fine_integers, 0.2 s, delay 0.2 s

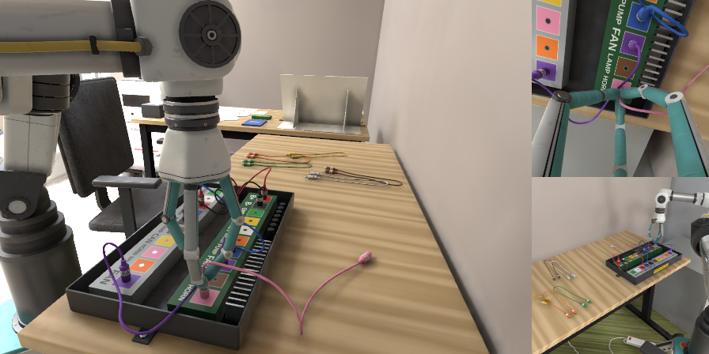R 279 -542 69, 1 -1 -100, 55 -84 1, 2, tips 0 -6 198, 5 3 197, -8 5 199. Base. Camera 186 -887 346, 44 82 -36, 89 -46 2
27939,-54186,6946,30009,8924,105,152,0,-620,19820,488,290,19744,-844,461,19892,0,0,0

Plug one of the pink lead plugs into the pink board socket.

27776,-54242,5440,30058,8946,3,0,0,229,19545,-638,-389,19335,511,-353,19357,3,0,0
